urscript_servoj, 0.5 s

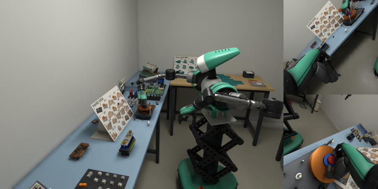R joints 100 37 -94 71 127 -74 -72, 558 -121 89, 0 0 -100, -16 99 0, 21, tips 17 22 106, 17 72 107, 7 44 74, -10 40 66, -21 39 60. L joints 81 121 -55 125 123 -67 -23, 331 399 221, -1 0 -100, -86 50 1, 38, tips 15 -10 125, 15 -83 126, 6 -43 74, -10 -40 66, -22 -39 59. Torso joints 234. Base. Camera 591 1297 762, -1 -93 -37, -100 2 -2
servoj([1.7403, 0.6529, -1.6446, 1.2334, 2.2199, -1.2935, -1.2545]) # right
rq_move(200) # right
set_thumb([0.017, 0.022, 0.106]) # right
set_index([0.017, 0.072, 0.107]) # right
set_middle([0.007, 0.044, 0.074]) # right
set_ring([-0.010, 0.040, 0.066]) # right
set_little([-0.021, 0.039, 0.060]) # right
servoj([1.4158, 2.1130, -0.9679, 2.1855, 2.1410, -1.1738, -0.4042]) # left
rq_move(153) # left
set_thumb([0.015, -0.010, 0.125]) # left
set_index([0.015, -0.083, 0.126]) # left
set_middle([0.006, -0.043, 0.074]) # left
set_ring([-0.010, -0.040, 0.066]) # left
set_little([-0.022, -0.039, 0.059]) # left
set_torso([0.234])
set_base([0.000, 0.000, 0.0000])

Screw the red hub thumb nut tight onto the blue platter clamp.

servoj([1.7070, 0.3128, -1.5997, 0.7394, 2.1849, -1.8254, -1.9485]) # right
servoj([1.4160, 2.1132, -0.9647, 2.1887, 2.1409, -1.1746, -0.4001]) # left
set_index([0.015, -0.084, 0.126]) # left
set_middle([0.006, -0.044, 0.074]) # left
set_little([-0.021, -0.039, 0.060]) # left
set_base([0.000, 0.000, -0.0001])
